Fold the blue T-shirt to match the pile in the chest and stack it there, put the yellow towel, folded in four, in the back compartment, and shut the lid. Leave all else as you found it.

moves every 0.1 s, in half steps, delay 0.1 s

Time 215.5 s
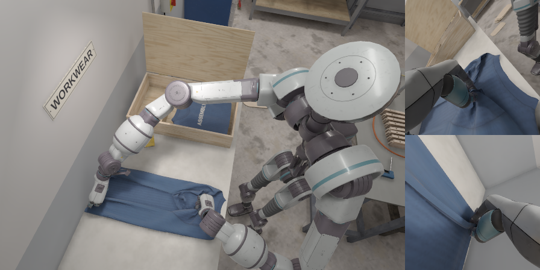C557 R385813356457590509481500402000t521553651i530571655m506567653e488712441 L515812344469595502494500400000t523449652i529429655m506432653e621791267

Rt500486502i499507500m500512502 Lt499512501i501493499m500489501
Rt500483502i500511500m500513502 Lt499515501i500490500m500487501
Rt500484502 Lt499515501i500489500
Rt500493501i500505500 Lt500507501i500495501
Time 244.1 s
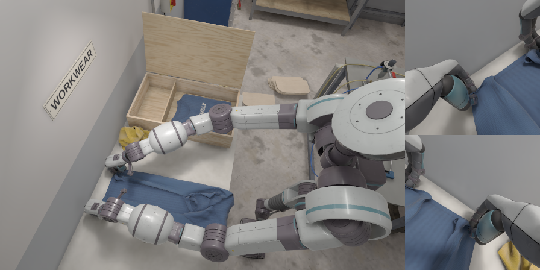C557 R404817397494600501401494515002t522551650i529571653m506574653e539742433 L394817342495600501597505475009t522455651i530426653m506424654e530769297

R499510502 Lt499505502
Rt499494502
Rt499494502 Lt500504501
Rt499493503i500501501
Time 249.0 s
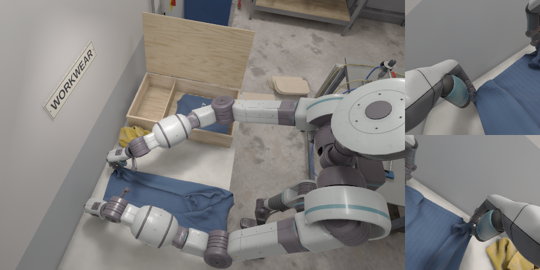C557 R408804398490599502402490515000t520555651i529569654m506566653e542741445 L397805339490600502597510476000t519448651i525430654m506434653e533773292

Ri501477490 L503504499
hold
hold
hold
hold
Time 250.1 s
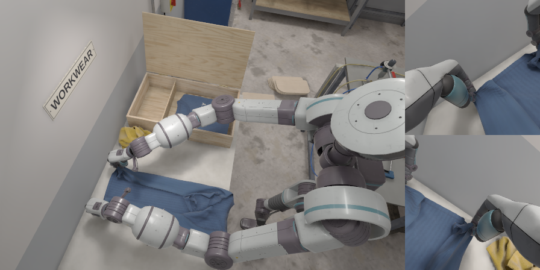C557 R411801397488599502402488515000t519554651i525570654m506566653e544740450 L400801338488599503596512475000t519448651i525430654m506434653e536775289

R541460493501498504500 L542462495501502503500
R538462494501498504500 L536462493501502503500
R535462491 L534462495502502505500
R534462493501498503500 L536464493
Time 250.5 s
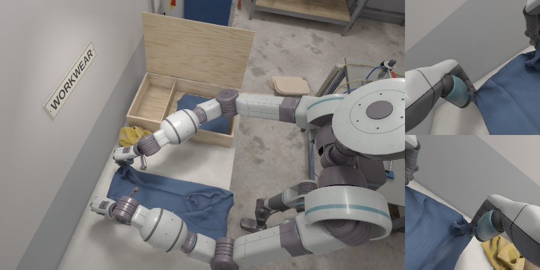C557 R419793395485599502402484513000t519554651i525570654m506566653e548740458 L408792337484599504595516474000t519448651i525430654m506434653e541780284

R537464492501498504500 L538464494501502503500
R541466493501500504500e516492533 L538464494501502503500
R542468494501500504500 L541470493501502503500
R541470491 L541472491501500504500
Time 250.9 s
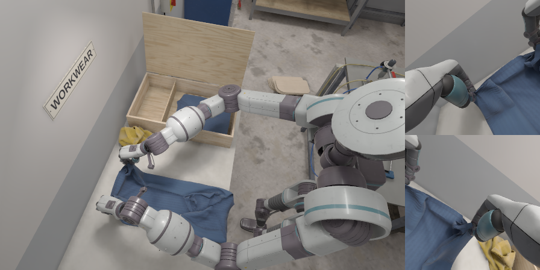C557 R427785394480598503403480513000t519554651i526570654m506566653e552739465 L416785335482598505595519473000t519448651i525430654m506434653e546783280

R541476491499500502500 L543474492501500504500
R541474491501500504500 L542474494503500503500
R542474494501500504500 L542474494503500503500
R541472491e514492522 L542474494501500504500
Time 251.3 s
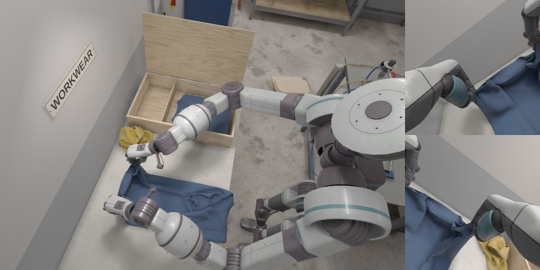C557 R437780392477597503403477513000t519554651i526570654m506566653e556739470 L425779333478597507594523474000t519448651i525430654m506434653e552787276

R541472491501500503500e512490521 L543474492
R541472493501500504500e512494521 L541474491501500503500
R543476492501500504500e514498520 L541476491501502503500
R543476492 L543476492501502503500
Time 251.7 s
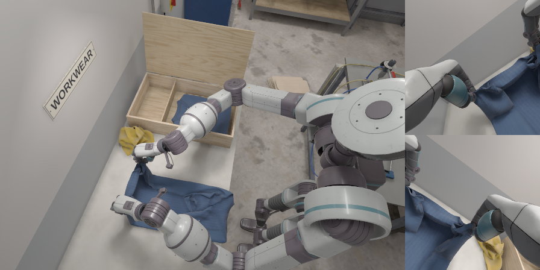C557 R446774390474597503404474513000t519554651i526570654m506566653e559738475 L435774332475597507593526474000t519448651i525430654m506434653e557790272

R544472490501500504500 L543472492501500504500
R546478490 L547478493501500504500
R548480491501500503500 L549478492501500503500
R548476491501500503500e511494517 L550476490501500503500
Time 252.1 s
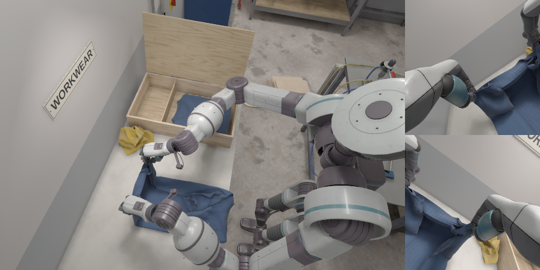C557 R455768388471596504405471512000t519554651i526570654m506566653e562738478 L444768330472596508592529474000t519448651i525430654m506434653e562792269

R550480490501500503500e512494515 L548480489501500503500
R550480490501500503500e512498515 L550482490501500503500
R550480490501500503500e511500512 L549480492
R552480491499500502500e511500512 L551480492501500503500
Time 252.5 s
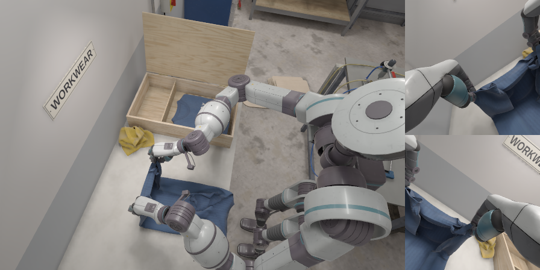C557 R466764386469595504406468512000t519554651i526570654m506566653e565738481 L455764327470595509591532475000t519448651i525430654m506434653e568794265

R550478490499500502500e509498510 L550478490
R550480490501500503500e507498509 L550480490501500503500
R548482491501500503500e506498506 L546480490
R530488493 L530490493
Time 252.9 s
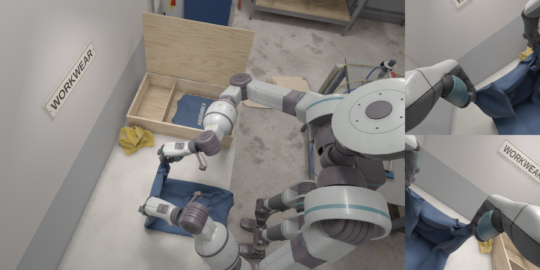C557 R477760384466594504407466512000t519554651i526570654m506566653e567738483 L466759325467594510591534475000t519448651i525430654m506434653e573796262

R510494497500500500500 L510496497500500500500
hold
L497502501
hold
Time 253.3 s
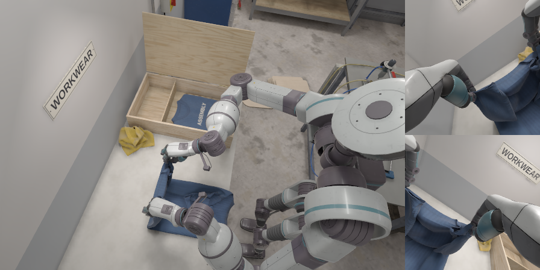C557 R478759384466594504407466512000t519554651i526570654m506566653e567738483 L467759325467594510591534475000t519448651i525430654m506434653e574796262

hold
L500498500
R500498500 L500498500
hold
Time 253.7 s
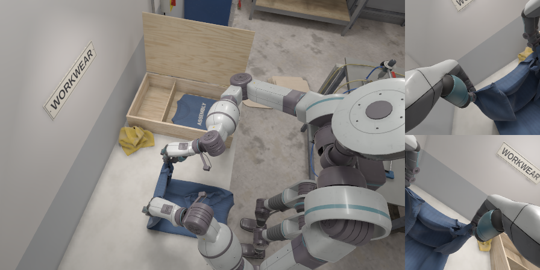C557 R478759384466594504407466512000t519554651i526570654m506566653e567737483 L467758325467594510591534475000t519448651i525430654m506434653e574796262

hold
hold
hold
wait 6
R511490499 L510490497500502500500
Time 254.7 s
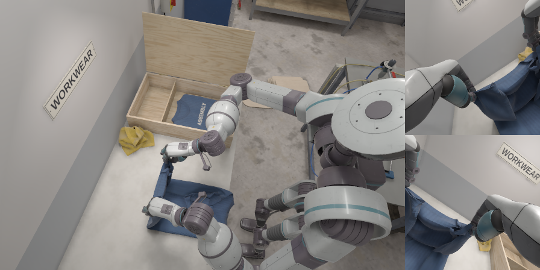C557 R478759384466594504407466512000t519554651i526570654m506566653e567737483 L467759325467594510591534475000t519448651i525430654m506434653e574796262

R521480501499498502500 L517480493
R525474502 L522474491497502501500
R523478502500498500500 L522476491497502501500
R515486501 L513486494
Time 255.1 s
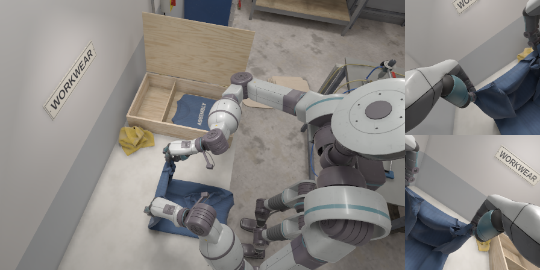C557 R482755384465594504407465511000t519554651i526570654m506566653e568736485 L470755323467594509590535474000t519448651i525430654m506434653e573795259

hold
hold
hold
hold
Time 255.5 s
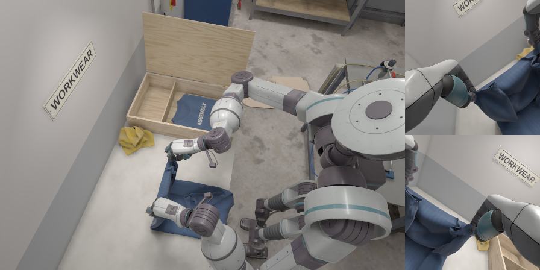C557 R483754384466594504407466511000t519554651i526570654m506566653e568736485 L471754323467594509590534473000t519448651i525430654m506434653e573794259

hold
B498500500
B488500500
B472500501
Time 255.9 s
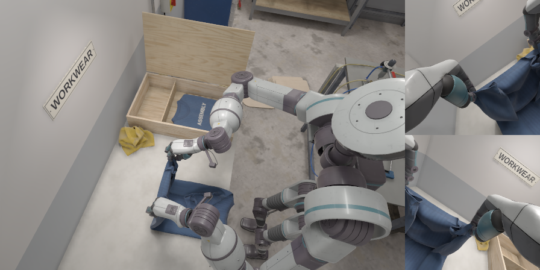C557 R483754384466594504407466511000t519554651i526570654m506566653e569736485 L472754323467594509590534473000t519448651i525430654m506434653e575794259

B458500501
B450500501
B450499501
B459499501
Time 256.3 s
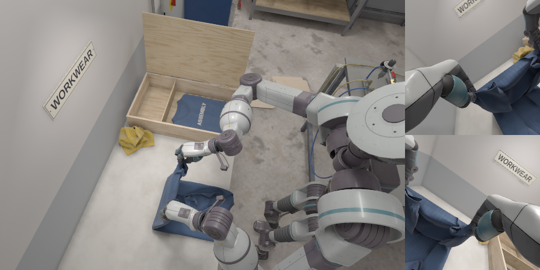C557 R502753379466594504407466511000t519554651i526570654m506566653e588736481 L490753319467594509590534473000t519448651i525430654m506434653e594794255

B475500501
hold
hold
hold
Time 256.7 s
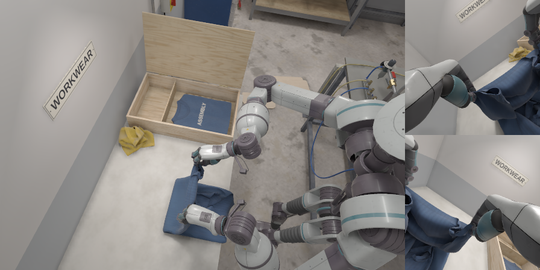C557 R511753377465594504407465510000t519554651i526570654m506566653e594736479 L500753316466594509590535474000t519448651i525430654m506434653e601795253

hold
hold
hold
hold
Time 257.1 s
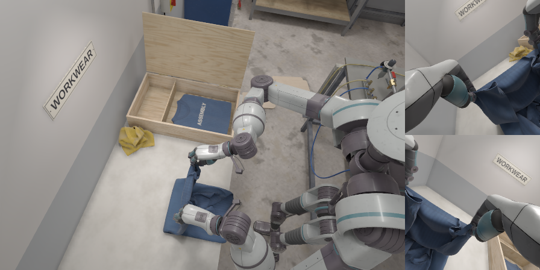C557 R510753378466594504407466510000t519554651i526570654m506566653e594736479 L498753317467594509590535474000t519448651i525430654m506434653e600794253

hold
hold
hold
hold
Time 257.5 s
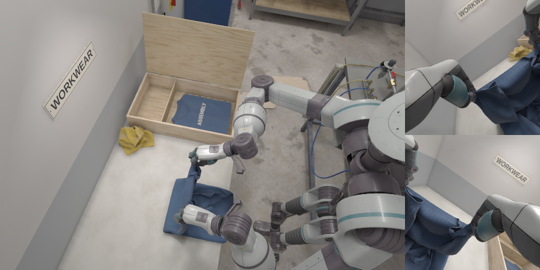C557 R509754378466594504407466510000t519554651i526570654m506566653e594736479 L498754317467594509590534474000t519448651i525430654m506434653e600794253

R518510498 L518510498
R532524494499498502500 L531524496501502503500
R541530493 L538530494
R540526495501498503500 L539526492501502503500
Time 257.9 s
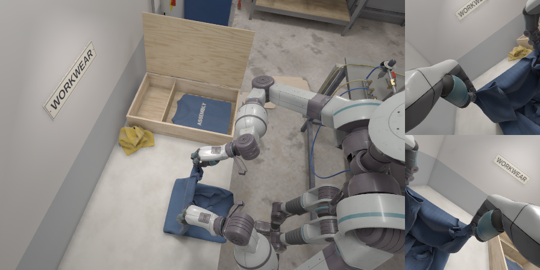C557 R514757377465594503407465510000t519554651i526570654m506566653e597739480 L502757316466594510590535473000t519448651i525430654m506434653e608797251

R538526494 L538526494
R536528493499498502500e515514505 L537530496500504500500
R536528493e514512507 L535528495
R538528494502498501500e518514504 L536528493502502501500
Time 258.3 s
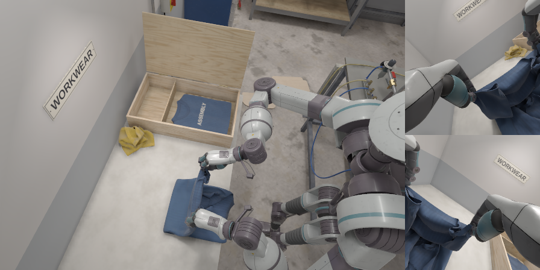C557 R522763376464593503407464509000t519554651i526570654m506566653e600742482 L510763315465593510589536472000t519448651i525430654m506434653e619800248

R538528494502498501500e518518502 L536528493501502503500
R536530493e518518504 L538530494
R536536493499500502500 L535536495502502501500
R532534494 L532534494
